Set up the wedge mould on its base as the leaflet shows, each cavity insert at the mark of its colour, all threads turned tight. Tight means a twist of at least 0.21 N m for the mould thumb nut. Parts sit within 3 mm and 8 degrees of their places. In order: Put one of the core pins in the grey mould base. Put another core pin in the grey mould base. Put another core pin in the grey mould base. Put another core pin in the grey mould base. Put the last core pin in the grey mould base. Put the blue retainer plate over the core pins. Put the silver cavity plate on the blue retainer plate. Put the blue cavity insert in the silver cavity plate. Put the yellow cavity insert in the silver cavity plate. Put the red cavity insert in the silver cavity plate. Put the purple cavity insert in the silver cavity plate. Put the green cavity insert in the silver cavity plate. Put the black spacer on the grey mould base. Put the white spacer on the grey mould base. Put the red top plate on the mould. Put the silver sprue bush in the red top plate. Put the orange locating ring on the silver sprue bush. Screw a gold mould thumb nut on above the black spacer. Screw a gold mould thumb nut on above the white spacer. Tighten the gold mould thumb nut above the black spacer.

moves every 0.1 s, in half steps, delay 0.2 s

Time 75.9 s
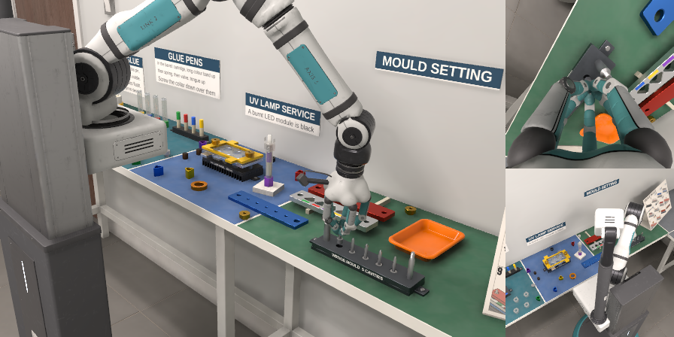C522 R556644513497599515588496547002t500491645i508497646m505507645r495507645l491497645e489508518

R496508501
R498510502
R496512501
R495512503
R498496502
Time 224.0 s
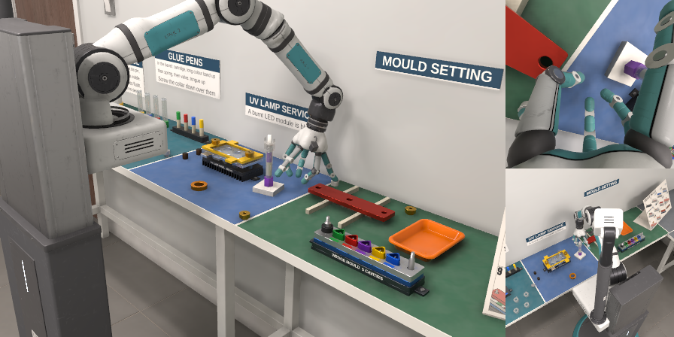C522 R539651606471596493449491586038t500473646i613463629m516522646r484522646l388464630e490524573

R477500494l496499495
R477498494l496499494
R478498496l495498493
R482498497l495498493
R486500498l495498493
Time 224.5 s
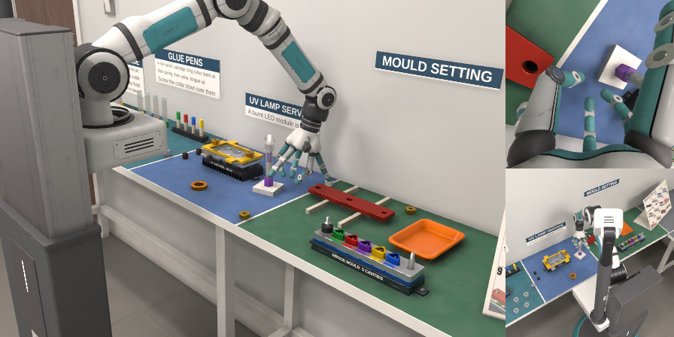C522 R534651605471595492449491586038t500473646i613463629m516522646r484522646l386463628e488521573

R488498498l495498493
R488498498l495498492
Rl497499496
R496498497l501500501
Rl502501502
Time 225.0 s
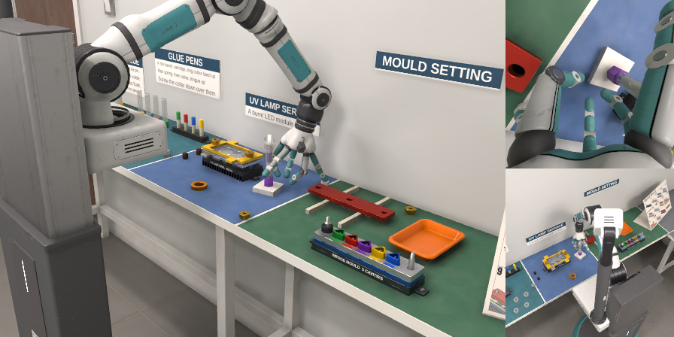C522 R531651605470595492449491586038t500473646i613463629m516522646r484522646l383462625e487519573

hold
hold
R498492500l500500501
R498482500l499500499
R500470498l500500499
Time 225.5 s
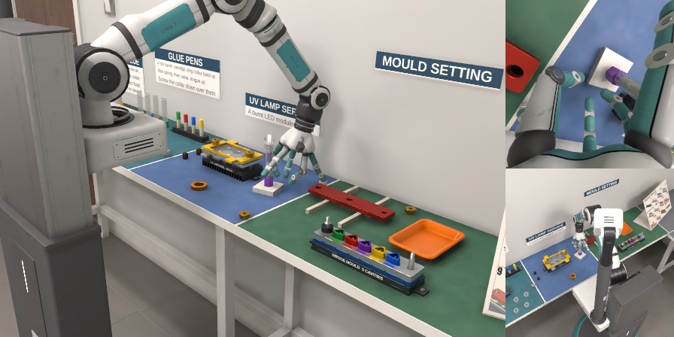C522 R531651605471595492449491586038t500473646i613463629m516522646r484522646l387463629e486519573

R500466498
R498478498
hold
Rl500500501
Rl499500500
